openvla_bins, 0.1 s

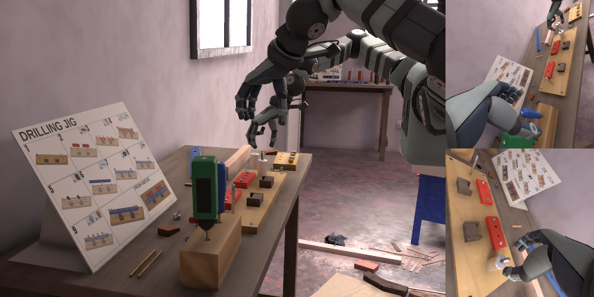R 121 -13 1405, -1 97 22, -97 5 -24, 41, tips 12 12 105, 20 66 105, 6 66 106, -8 34 55. L 81 -61 881, -1 97 23, 69 17 -71, 66, tips 13 0 105, 17 -79 105, 3 -79 105, -11 -79 102. Base. Camera 432, 0 -97 -23

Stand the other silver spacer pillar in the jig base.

127 128 138 128 124 127 151 128 126 128 128 130 128 128 130 128 128 128 128 128 128 128 128 128 128 210 128 128 128 128 128 128 128 128 128 128 128 128 128 128 128
